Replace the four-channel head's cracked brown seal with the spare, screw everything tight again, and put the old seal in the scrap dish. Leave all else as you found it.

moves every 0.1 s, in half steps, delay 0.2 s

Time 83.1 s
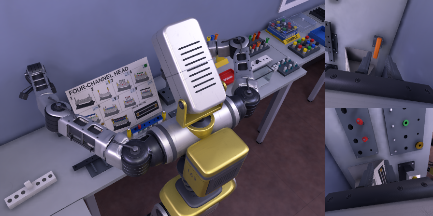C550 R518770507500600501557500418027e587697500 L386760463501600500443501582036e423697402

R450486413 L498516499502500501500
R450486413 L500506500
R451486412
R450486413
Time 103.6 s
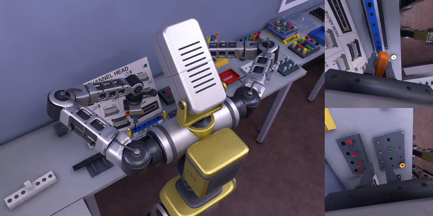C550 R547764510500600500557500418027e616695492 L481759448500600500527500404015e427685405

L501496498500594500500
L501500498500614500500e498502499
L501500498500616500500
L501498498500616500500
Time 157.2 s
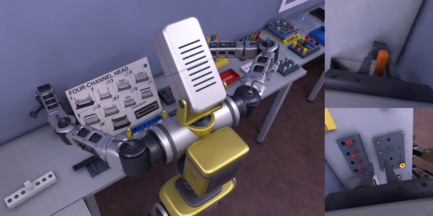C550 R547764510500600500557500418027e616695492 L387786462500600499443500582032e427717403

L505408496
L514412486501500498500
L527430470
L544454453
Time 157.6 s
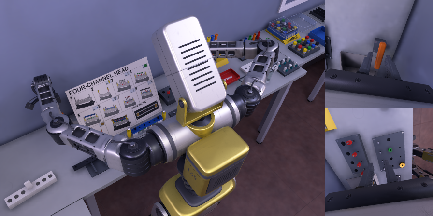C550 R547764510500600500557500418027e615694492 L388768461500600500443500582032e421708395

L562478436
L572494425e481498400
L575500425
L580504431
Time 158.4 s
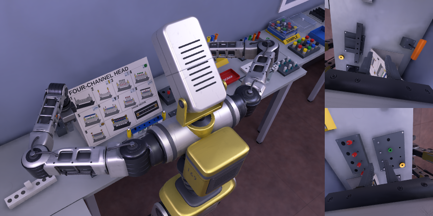C550 R547764510500600500557500418027e615695492 L414759436499600500443499582032e414707363

L604504514
L601506529e500508560
L599506540e505514575
L598504544500500500503e511518587
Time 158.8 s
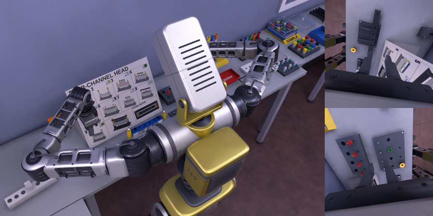C550 R547764510500600500557500418027e616695492 L436759433500600500443500582032e415709365

L596506543e517518589
L595504545e525516592
L595504545e532514592
L595504545
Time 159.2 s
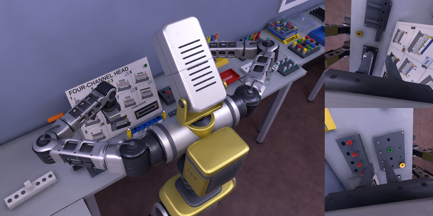C550 R547764510500600500557500418027e615694492 L461761443499600500443500582035e419713388

L594504544
L589508540
L576516534
L555530525
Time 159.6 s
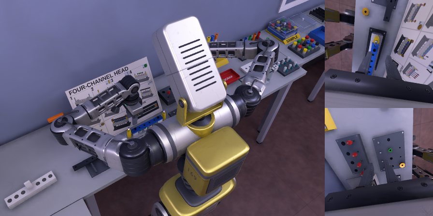C550 R547764510500600500557500418027e615694492 L479762451499600500443500582035e427715403

L532544514
L514552505
L503554502
L500546500
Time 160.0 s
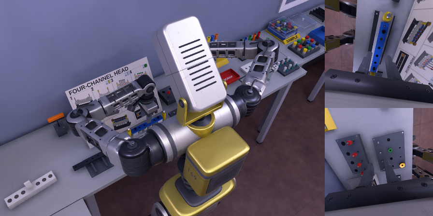C550 R547764510500600500557500418027e615694492 L492768457499600500443500582035e435719413

L500534500
L498522499
hold
hold
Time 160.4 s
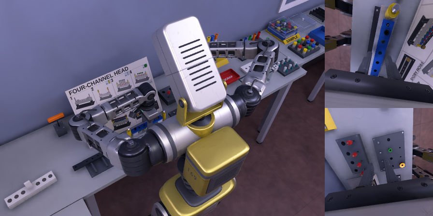C550 R547764510500600500557500418027e615694492 L493778457500600500443500582035e436724412

hold
hold
L500500500500500500465
hold
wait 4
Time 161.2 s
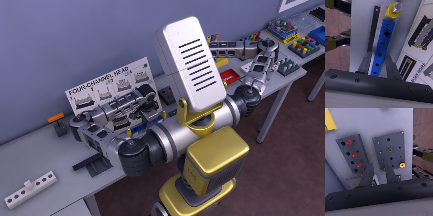C550 R547764510500600500557500418027e615694492 L492779457500600500443500582035e436724412

hold
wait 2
L502496501
L502494501
L500492500
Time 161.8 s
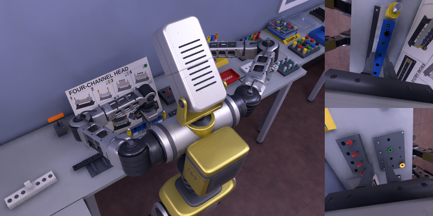C550 R547764510500600500557500418027e615694492 L492779457500600500443500582021e437724412

L500490500
L500490500
L500492500
hold
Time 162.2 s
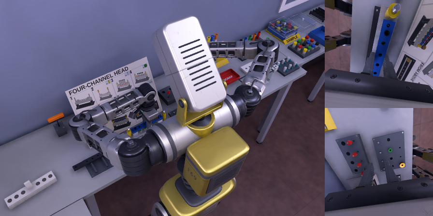C550 R547764510500600500557500418027e615694492 L493778457500600500443500582021e436724412

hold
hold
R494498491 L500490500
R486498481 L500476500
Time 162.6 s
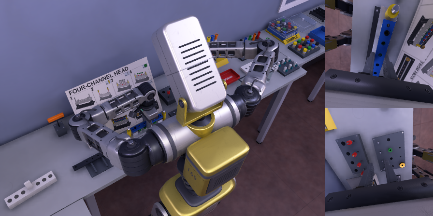C550 R547764510500600500557500418027e615694492 L493777457500600500443500582021e436723412

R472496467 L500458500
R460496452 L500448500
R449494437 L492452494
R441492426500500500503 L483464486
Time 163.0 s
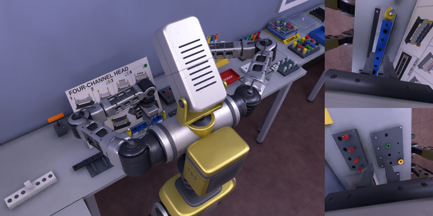C550 R541763503500600500557500418027e611694494 L493768457500600500443500582000e436720413

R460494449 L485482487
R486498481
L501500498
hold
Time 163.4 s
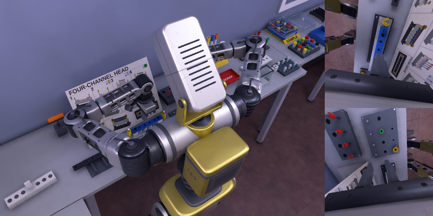C550 R533762492500600500557500418030e604694497 L490763455500600500443500582000e433717411

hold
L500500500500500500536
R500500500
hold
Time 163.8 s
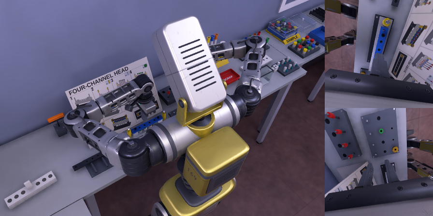C550 R533762493500600500557500418030e604694497 L490763455500600500443500582000e433717411

hold
L500502500
L503508502
L507518507
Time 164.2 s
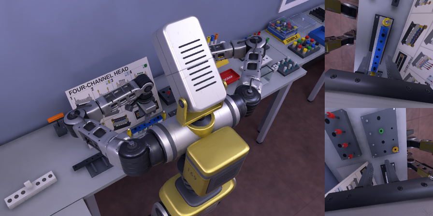C550 R533762493500600500557500418030e604694497 L490763455500600500443500582036e433717411

L512536511
L512548511
L508550506
L503546502
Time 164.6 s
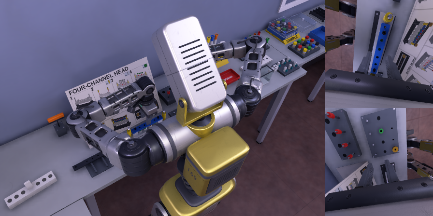C550 R533762493500600500557500418030e603694497 L492771457500600500443500582036e436721412

L500536500
L500524500
hold
hold
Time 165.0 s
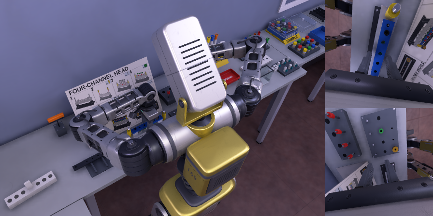C550 R533762493500600500557500418030e603694497 L493779457500600500443500582036e437725412

L500500500500500500464
hold
hold
hold
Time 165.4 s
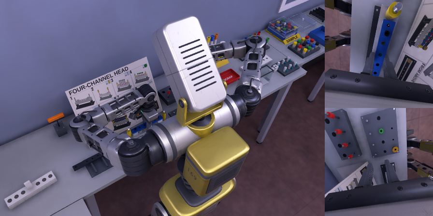C550 R533762493500600500557500418030e603694497 L493779457500600500443500582021e437725411

hold
L500498500
L500494500
L499492502501502498500
L500492500
L500492500500500500500
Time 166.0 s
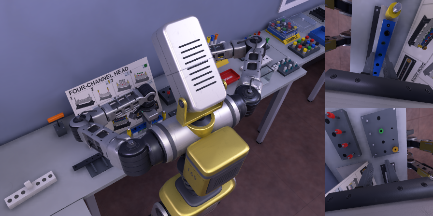C550 R533762493500600500557500418030e603694497 L493778457500600500443500582021e437725412

L502488501
hold
hold
L502492501
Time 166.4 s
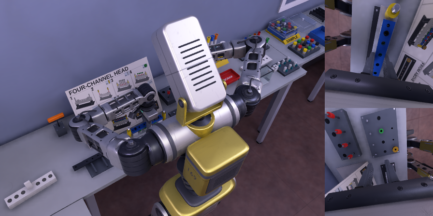C550 R533762493500600500557500418030e603694497 L492778457500600500444500583021e436725411

L500504500
L498514499
L498514499
hold
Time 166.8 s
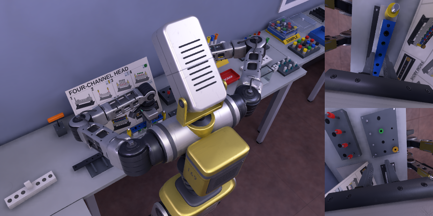C550 R533762493500600500557500418030e604694497 L493777457500600501444500583021e436724412

hold
hold
R506500509 L500500500500500500513
R515502520500500500497
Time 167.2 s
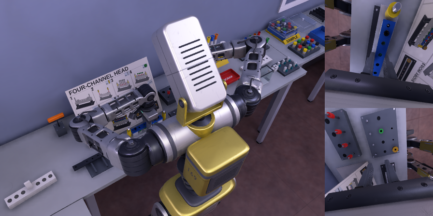C550 R533762492500600500557500418030e604694497 L493779457500600500443500582021e437725411

R530504537
R542506552
R547506558
R546506557
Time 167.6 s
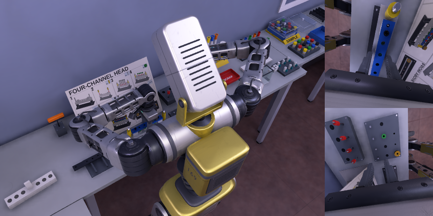C550 R538763499500600500557500418027e607694496 L492779457500600500443500582034e436725411

R534504542 L500490500
R521502526 L500476500
R509500511 L500452500
R502500504 L498434499
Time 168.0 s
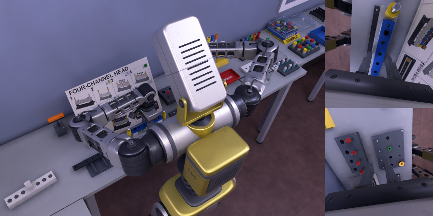C550 R546764509500600500557500418027e615695492 L493777457500600500443500582034e436725411

L490432493
L475440488
L450460478
L429482469
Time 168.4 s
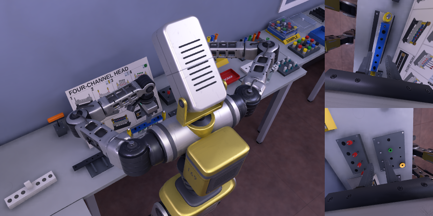C550 R547764510500600500557500418027e616696492 L491764456500600500443500582034e435719412

L415492462
L408496457
L406498456e455480409
L406498456
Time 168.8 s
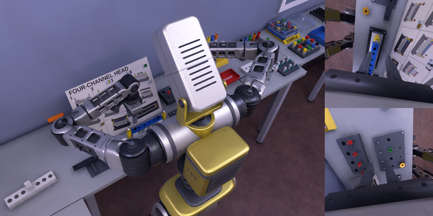C550 R547764510500600500557500418027e616696492 L475759449500600500443500582034e425716401

L404496457
L404498457
L405498458
L406496461
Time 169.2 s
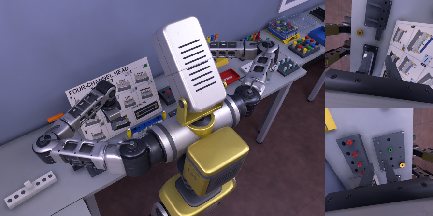C550 R547764510500600500557500418027e616696492 L453759440500600501443500582034e417712381

L402496470
L399496482
L398494501
L398494518
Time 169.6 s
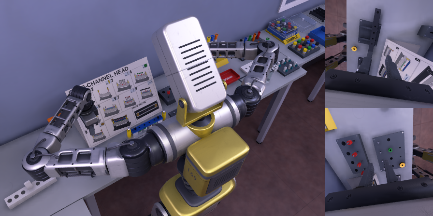C550 R547764510500600500557500418027e616696492 L432758433500600500443500582034e415708364

L405494537
L414492553e499494559
L421492567e502492576
L425492575e508494588
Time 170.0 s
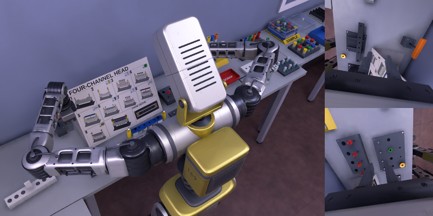C550 R547764510500600500557500418027e616696492 L408756440501600500443500582034e414707368

L431492577e516492595
L436496573
L450510560
L465528544
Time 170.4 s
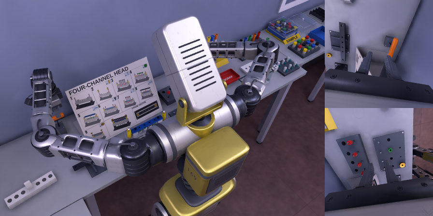C550 R547764510500600500557500418027e616696492 L394755454501600500443501582034e416706383

L482550524
L493562510
L499552504
L501532503
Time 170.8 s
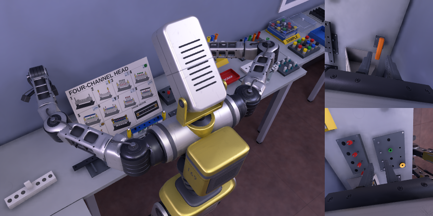C550 R547764510500600500557500418027e616696492 L387763461501600500443500582034e422707398

L501514503
hold
hold
hold
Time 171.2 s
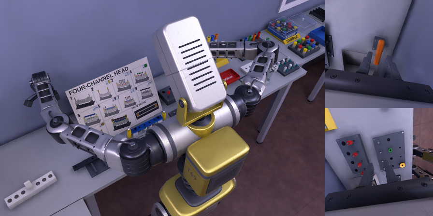C550 R547764510500600500557500418027e616696492 L387769462500600500443500582034e423710400

L501510498
L499522497
L498540499
L499554502
L500560500
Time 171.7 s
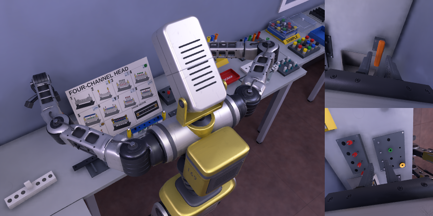C550 R547764510500600500557500418027e616696492 L387772462500600500443500582034e423711399

L500556500
L500544500
L500530500
L500514500
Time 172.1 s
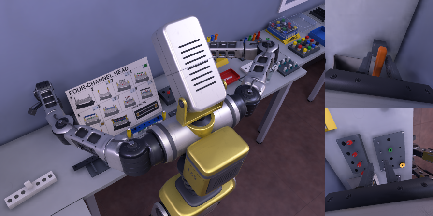C550 R547764510500600500557500418027e616696492 L387784462500600500443500582034e427716403

hold
hold
L500500500500500500466
hold
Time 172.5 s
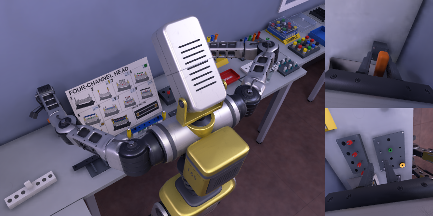C550 R547764510500600500557500418027e616696492 L387788462500600500443500582034e428718404

hold
hold
L500498500
L500490500
L500480500
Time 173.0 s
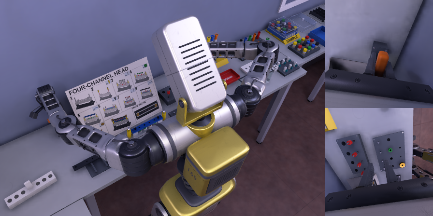C550 R547764510500600500557500418027e616696492 L387788462500600500443500582015e428718404

L500464500
L500450500
L500444500e483470489
L500442500
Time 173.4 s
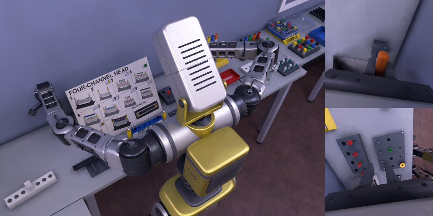C550 R547764510500600500557500418027e616696492 L387782462500600500443500582015e426716402

L500432500
L500424500
L500428500
L500440500
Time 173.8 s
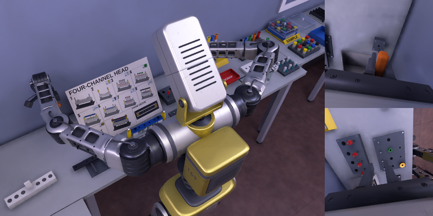C550 R547764510500600500557500418027e616696492 L387768462500600500443500582015e423710399

L500458500
L500474500
L500488500
hold
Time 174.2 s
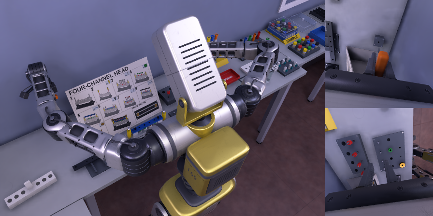C550 R547764510500600500557500418027e616696492 L387756462500600500443500582015e422705398

hold
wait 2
L500490500
L504478498
L514468486
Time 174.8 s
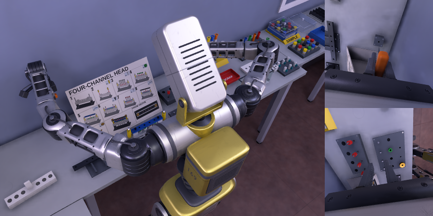C550 R547764510500600500557500418027e616696492 L387755462500600500443500582015e422704399

L527470470
L544480450
L561490435e474506406
L569494426e480502404
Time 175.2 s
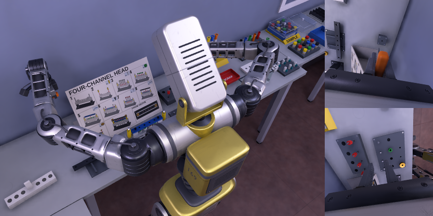C550 R547764510500600500557500418027e616696492 L392749457500600500443499582015e419703393

L574496422e487500412
L577496424498496499500
L582496432499490497500
L591496448499478497500
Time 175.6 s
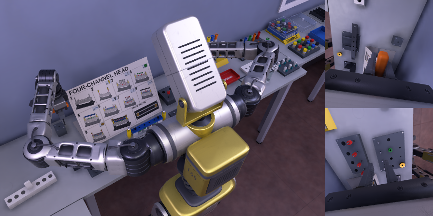C550 R547764510500600500557500418027e616696492 L407747441499600500443499582015e414704372

L596496466498464499500
L600498488498450499500
L600498509499438497500
L599500525499432497500
